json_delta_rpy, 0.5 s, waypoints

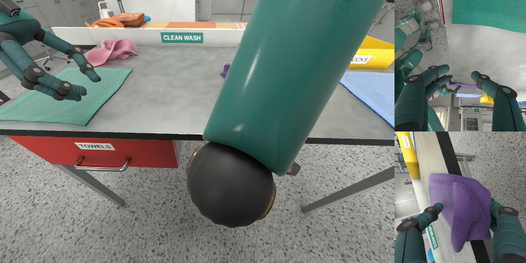R 381 -174 788, 64 -53 -55, -42 35 -83, 55, tips 0 -42 146, 12 32 147, -12 30 147. L 469 162 902, -12 -57 -82, 98 -21 0, 41, tips 0 29 146, 12 -28 147, -12 -28 147. Base. Head -10 48. Camera 186 -14 1036, 66 -12 -74, -17 -98 0

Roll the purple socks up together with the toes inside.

{"right": {"position": {"x": -13.5, "y": 7.3, "z": 3.7}, "grip": 0.26, "thumb": {"thumb_x": 0.0, "thumb_y": 11.8, "thumb_z": -0.9}, "index": {"index_x": 0.0, "index_y": -12.4, "index_z": -1.0}, "middle": {"middle_x": 0.0, "middle_y": -8.7, "middle_z": -1.0}}, "left": {"grip": 0.33, "thumb": {"thumb_x": 0.0, "thumb_y": 0.1, "thumb_z": -0.4}, "index": {"index_x": 0.0, "index_y": 0.2, "index_z": -0.1}, "middle": {"middle_x": 0.0, "middle_y": -0.6, "middle_z": -0.6}}, "base": {"forward": -0.4, "left": 0.4, "turn_left": 0.0}}
